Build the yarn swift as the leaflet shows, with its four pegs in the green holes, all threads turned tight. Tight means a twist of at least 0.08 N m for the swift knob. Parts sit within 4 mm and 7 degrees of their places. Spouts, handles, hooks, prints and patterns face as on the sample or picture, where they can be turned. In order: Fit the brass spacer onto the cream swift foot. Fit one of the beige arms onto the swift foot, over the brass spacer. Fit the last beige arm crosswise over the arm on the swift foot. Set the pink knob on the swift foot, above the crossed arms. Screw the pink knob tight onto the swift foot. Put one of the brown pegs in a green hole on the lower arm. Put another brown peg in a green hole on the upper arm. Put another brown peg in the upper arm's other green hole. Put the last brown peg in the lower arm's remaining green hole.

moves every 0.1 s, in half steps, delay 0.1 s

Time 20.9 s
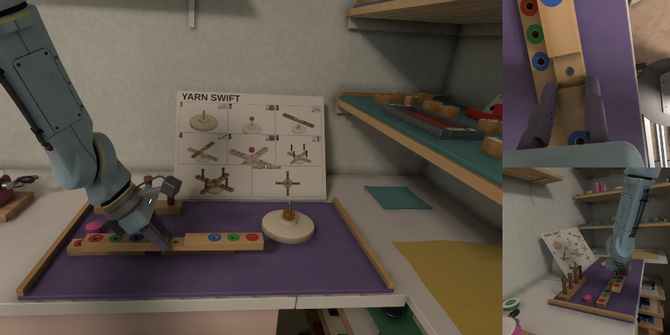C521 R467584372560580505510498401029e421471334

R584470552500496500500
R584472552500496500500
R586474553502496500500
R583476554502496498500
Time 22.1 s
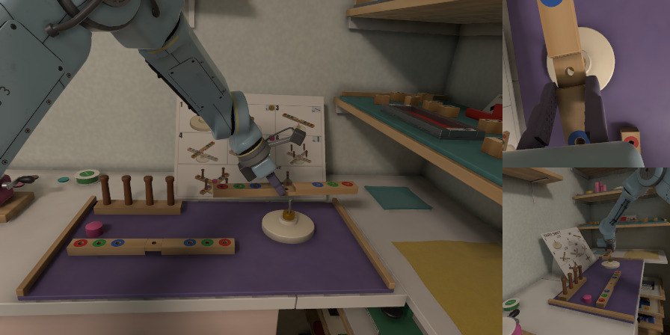C521 R520573406558581509517499401029e455486344

R504514503
hold
hold
R498500500
R498502498
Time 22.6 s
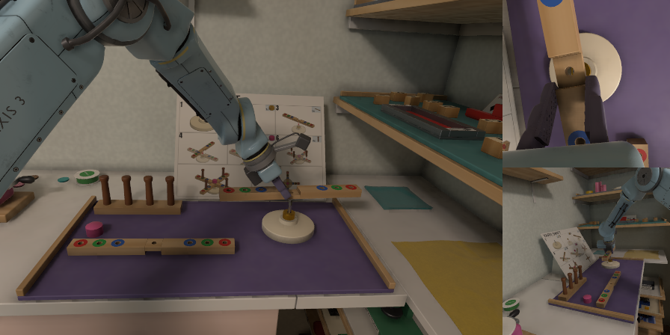C521 R521575406558581509517499401029e456487345

R498506498
R500508498
R500510498
R500512498e506504501
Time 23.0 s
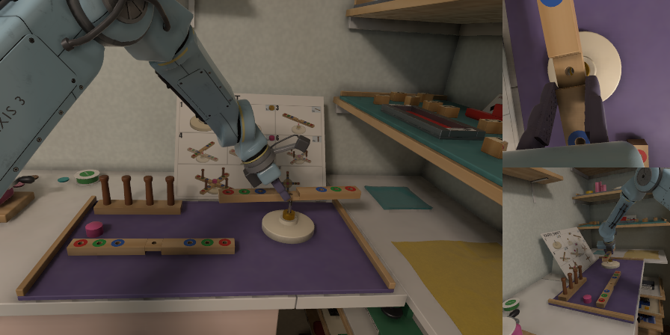C521 R521577406558581509517499402029e456487345

R500512500
R500512500
R498510502
R498508500
